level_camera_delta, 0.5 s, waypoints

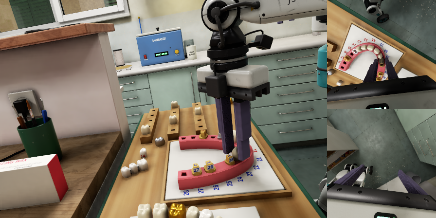R 608 60 1293, 0 100 0, 73 0 69, 128. L 104 249 436, 0 100 0, 55 0 -84, 28. Base. Camera 322, -5 31 95, 99 16 0

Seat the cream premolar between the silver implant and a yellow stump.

R500500500 L494464559500488500510 B500500500
